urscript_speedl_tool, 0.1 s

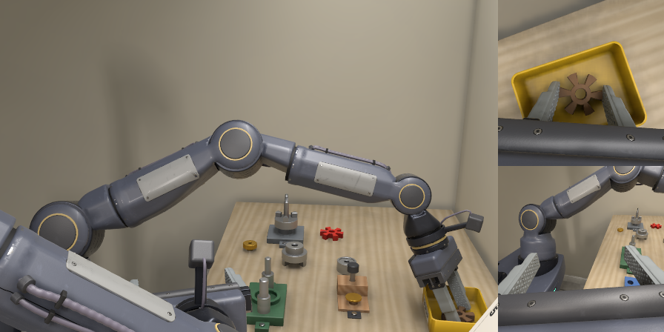R -84 356 669, -22 12 97, 97 -2 23, 110. L 365 539 912, 39 89 -26, -55 0 -83, 54. Base. Camera 560, 0 29 96, 100 0 0

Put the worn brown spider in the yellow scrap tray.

speedl(in_tool([0.000, 0.000, 0.000, 0.00, 0.00, 0.00]), a=5) # right
rq_move(0) # right
speedl(in_tool([0.000, 0.000, 0.000, 0.00, 0.00, 0.00]), a=5) # left
rq_move(96) # left
set_base([0.000, 0.000, 0.00])
